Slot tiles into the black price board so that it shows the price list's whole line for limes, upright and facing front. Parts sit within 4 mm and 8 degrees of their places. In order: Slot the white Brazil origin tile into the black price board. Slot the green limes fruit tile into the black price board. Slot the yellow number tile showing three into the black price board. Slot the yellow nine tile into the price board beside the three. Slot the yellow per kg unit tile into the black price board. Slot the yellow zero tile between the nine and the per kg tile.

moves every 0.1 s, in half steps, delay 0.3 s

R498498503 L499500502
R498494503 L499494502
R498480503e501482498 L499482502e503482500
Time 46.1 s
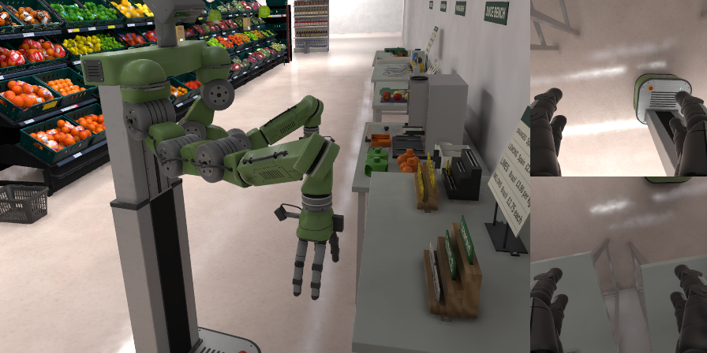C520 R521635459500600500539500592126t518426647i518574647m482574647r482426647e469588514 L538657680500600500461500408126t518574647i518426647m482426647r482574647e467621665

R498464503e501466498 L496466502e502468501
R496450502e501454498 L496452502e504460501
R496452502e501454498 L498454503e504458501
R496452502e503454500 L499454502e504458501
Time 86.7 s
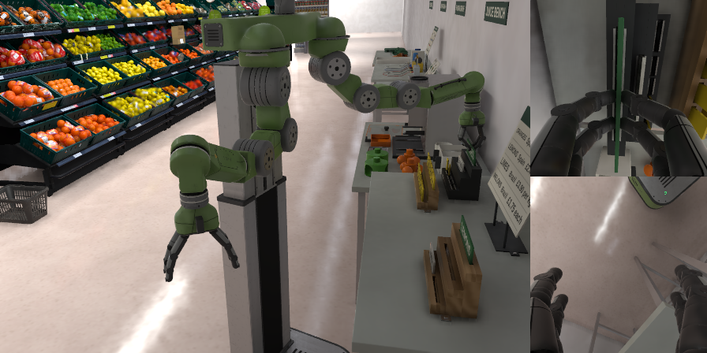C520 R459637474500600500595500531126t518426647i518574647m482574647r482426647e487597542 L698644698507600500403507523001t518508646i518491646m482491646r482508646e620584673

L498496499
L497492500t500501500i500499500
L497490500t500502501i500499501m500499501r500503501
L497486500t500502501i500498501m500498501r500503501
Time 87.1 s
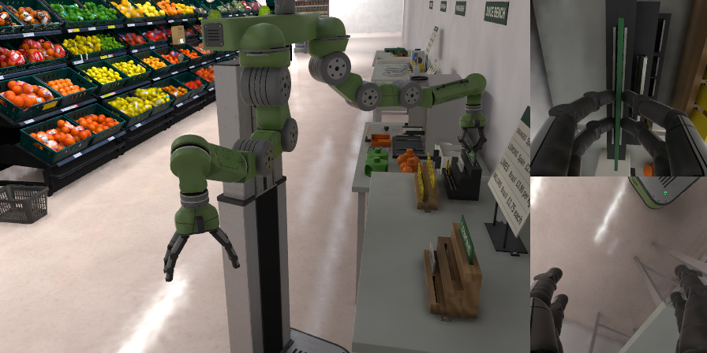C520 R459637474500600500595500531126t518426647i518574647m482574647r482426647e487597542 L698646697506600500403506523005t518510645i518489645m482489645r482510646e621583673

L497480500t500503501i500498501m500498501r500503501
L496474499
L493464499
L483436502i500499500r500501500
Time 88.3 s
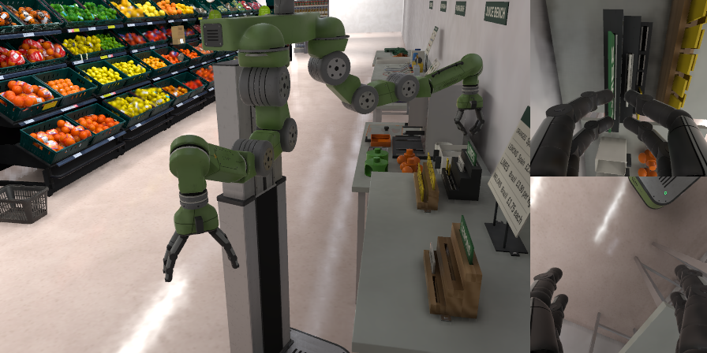C520 R458637474500600500595500531126t518426647i518574647m482574647r482426647e487597542 L694628698506600500403506523012t518514646i518486646m482486646r482514646e619577673

Lt500518505i500483505m500482505r500517505
Lt500535505i500461505m500461505r500538505
Lt500550500i500453500m500449500r500552500
Lt500542496i500456496m500456496r500545496
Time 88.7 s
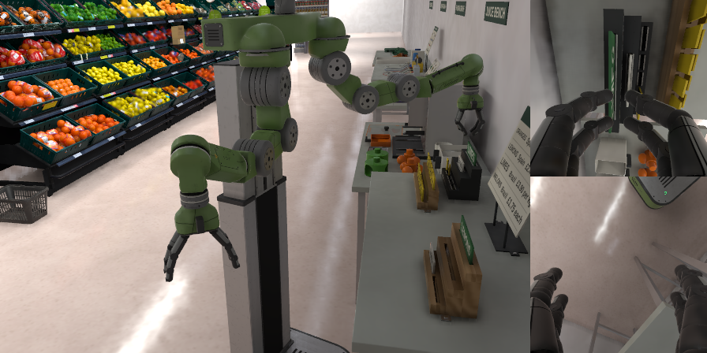C520 R459637474500600500595500531126t518426647i518574647m482574647r482426647e487597542 L694628698506600500403506523015t518516647i518484647m482485647r482515647e619577673

hold
Lt500511497
Li500495498
Lt500502499r500501499
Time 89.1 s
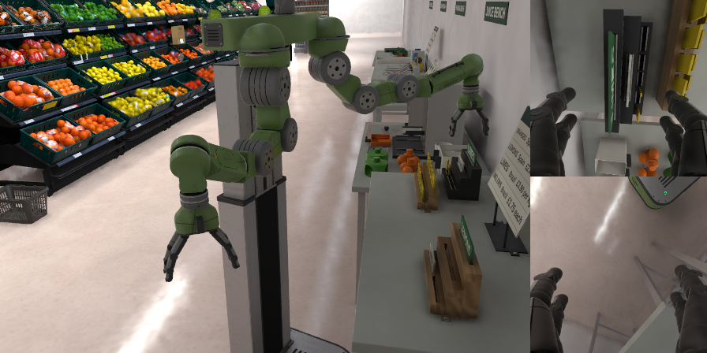C520 R459637474500600500595500531126t518426647i518574647m482574647r482426647e487597542 L694628698506600500403506523117t518568649i518435649m482433649r482567649e619577673

hold
L495498494500504500500t500489500i500505500m500505500r500495500
R497500498 L489498484500510500500t500487500i500511500m500510500r500489500
R496498495 L482500474500518500500t500488500i500512500m500511500r500489500
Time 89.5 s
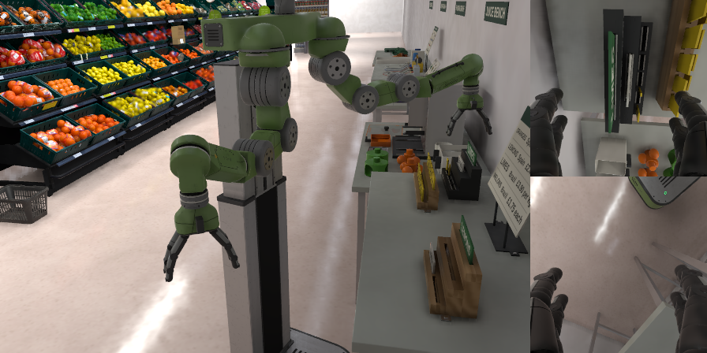C520 R459637474500600500595500531126t518426647i518574647m482574647r482426647e487597542 L694628698506600500403506523126t518574647i518426647m482427647r482574647e619577673

R495498494e497506490 L475504460501526498500t500493499i500511499m500510499r500490499e490512490
R493498492e496510489 L469506448503532500500t500494499i500511499m500510499r500490499
R493496489e496506489 L467508444503534500500t500495500i500511500m500510500r500489500
R493496489 L467510444503536500500t500495500i500512500m500511500r500488500
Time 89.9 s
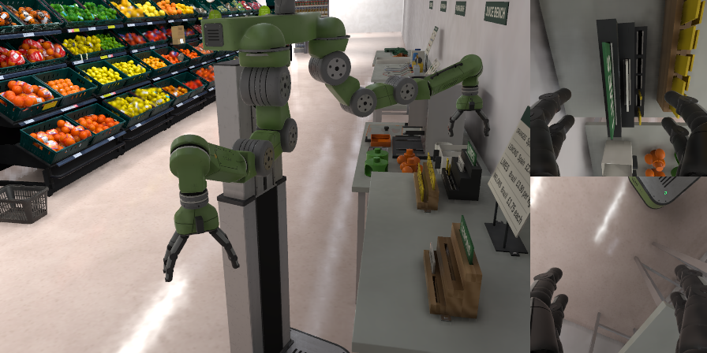C520 R459637474500600500595500531126t518426647i518574647m482574647r482426647e487597541 L692628694506600500406506532107t518561647i518438647m482437647r482563647e617579671

R493496489 L467512444500536500500t500494500i500513497m500512499r500488498
R493498489 L469514446500536500500t500493500i500512493m500511496r500488494
R491498488 L469514446502536501500t500492500i500513487m500512490r500487488
R491498485 L469514446502534501500t500492498i500512487m500513485r500487486
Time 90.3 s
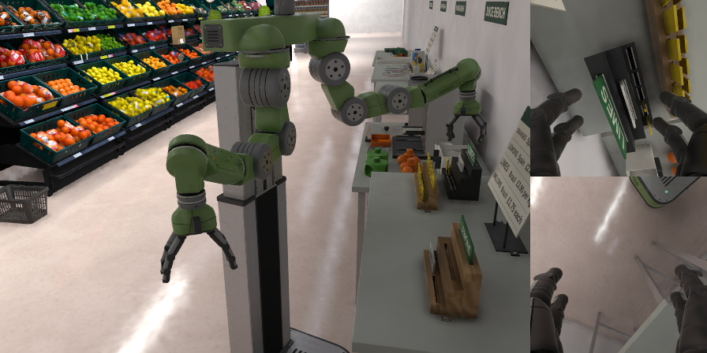C520 R457636472500600500595500531126t518426647i518574647m482574647r482426647e486598539 L685630682507600500417506556087t518554646i518451646m482450647r482550647e609586665

R492498484 L469514446500534500500t500492495i500509491m500511488r500490490
R491500483 L469514446500536500500t500491492i500503496m500503494r500497495
R491500483 L468514447503536500500t500490488i500502498m500503497r500497498
R491500483 L469514448503536500500t500489489i500501499m500502499
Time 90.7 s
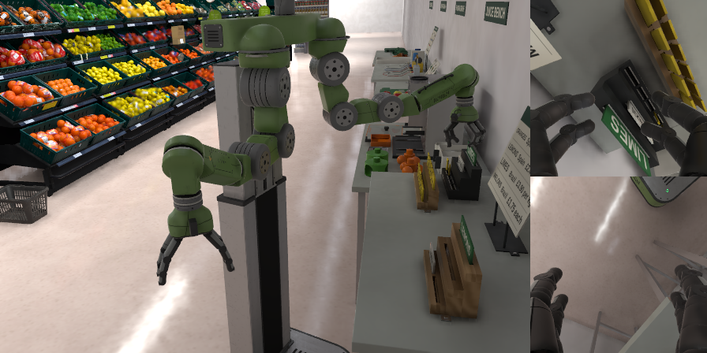C520 R456636468500600500595500531126t518426647i518574647m482574647r482426647e484597536 L679634670507600500435505576060t518544645i518468633m482467635r482532634e602592659

R491500483 L470516447502536501500t500493499i500505499m500503499r500495499
R491500485 L470516447500534500500t500504504i500501500m500501500r500499500
R493500487 L469516448500534500500t500502500
R493500489 L469516448503536500500t500499494
